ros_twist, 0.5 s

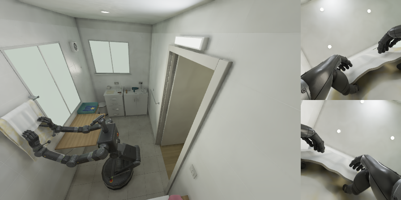R 694 -45 552, 73 31 61, -64 -2 77, 60, tips 15 10 125, 21 84 125, 4 84 126, -13 85 122, -28 87 110. L 689 102 554, 74 -28 61, 64 2 -77, 60, tips 15 -10 124, 21 -84 125, 4 -85 126, -13 -85 122, -28 -86 109. Base. Camera -303 880 1398, -17 -82 -54, -99 16 6

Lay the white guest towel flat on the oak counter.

right_twist: {linear: {x: -0.006, y: -0.001, z: 0.030}, angular: {x: 0.00, y: 0.00, z: 0.00}}
right_gripper: {position: 0.060}
right_thumb: {thumb_x: 0.000, thumb_y: 0.000, thumb_z: 0.000}
right_index: {index_x: 0.000, index_y: 0.000, index_z: 0.000}
right_middle: {middle_x: 0.000, middle_y: 0.000, middle_z: 0.000}
right_ring: {ring_x: 0.000, ring_y: 0.000, ring_z: 0.000}
right_little: {little_x: 0.000, little_y: 0.000, little_z: 0.000}
left_twist: {linear: {x: -0.006, y: -0.001, z: 0.030}, angular: {x: 0.00, y: 0.00, z: 0.00}}
left_gripper: {position: 0.060}
left_thumb: {thumb_x: 0.000, thumb_y: 0.000, thumb_z: 0.000}
left_index: {index_x: 0.000, index_y: 0.000, index_z: 0.000}
left_middle: {middle_x: 0.000, middle_y: 0.000, middle_z: 0.000}
left_ring: {ring_x: 0.000, ring_y: 0.000, ring_z: 0.000}
left_little: {little_x: 0.000, little_y: 0.000, little_z: 0.000}
cmd_vel: {linear: {x: 0.000, y: 0.000}, angular: {z: 0.000}}
